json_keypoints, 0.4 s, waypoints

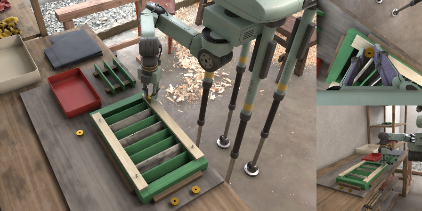R 514 -57 102, 0 0 -100, -52 86 0, 25. Base. Camera 1007 747 981, -39 -59 -71, -83 56 0
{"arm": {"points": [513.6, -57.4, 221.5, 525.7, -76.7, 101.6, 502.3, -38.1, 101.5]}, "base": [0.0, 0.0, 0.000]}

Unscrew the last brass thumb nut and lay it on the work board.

{"arm": {"points": [513.2, -57.0, 221.5, 513.3, -84.5, 101.5, 513.1, -29.2, 101.6]}, "base": [-0.1, -0.1, 0.000]}
